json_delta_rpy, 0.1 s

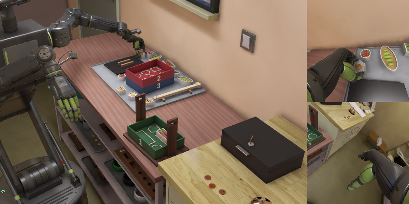R 558 -29 275, 0 0 -100, 100 0 0, 96, tips 15 -12 123, 21 106 124, 4 106 125, -13 107 122, -28 104 102. L -56 805 31, 26 10 -96, 34 -94 0, 22, tips 15 -21 124, 16 -73 125, 6 -44 69, -10 -40 62, -21 -40 56. Base. Camera 1714 -603 1108, -64 55 -54, 65 76 0

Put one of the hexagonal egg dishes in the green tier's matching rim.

{"left": {"grip": 0.08, "ring": {"ring_x": 0.1, "ring_y": -0.1, "ring_z": -1.7}}}
